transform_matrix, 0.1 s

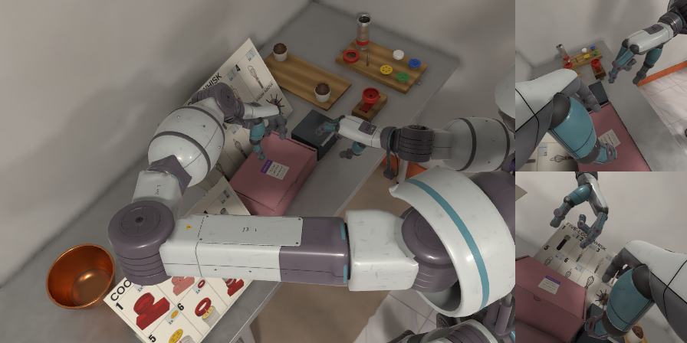R 543 77 984, 52 30 -80, 68 42 60, 49, tips 21 11 153, 21 105 154, 9 54 93. L 580 245 1044, -23 -6 -97, -43 90 5, 45, tips 21 -13 154, 21 -102 155, 8 -54 93. Base. Camera -251 564 2159, 56 -18 -81, -43 -90 -10
right matrix: -0.514 0.685 0.516 0.543 0.858 0.417 0.301 0.077 -0.009 0.597 -0.802 0.984; gripper: 0.049; thumb: 0.021 0.011 0.153; index: 0.021 0.105 0.154; middle: 0.009 0.054 0.093
left matrix: -0.872 -0.430 -0.233 0.580 -0.429 0.902 -0.057 0.245 0.234 0.050 -0.971 1.044; gripper: 0.045; thumb: 0.021 -0.013 0.154; index: 0.021 -0.102 0.155; middle: 0.008 -0.054 0.093
base: 0.000 0.000 0.000

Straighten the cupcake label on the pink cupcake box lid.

done
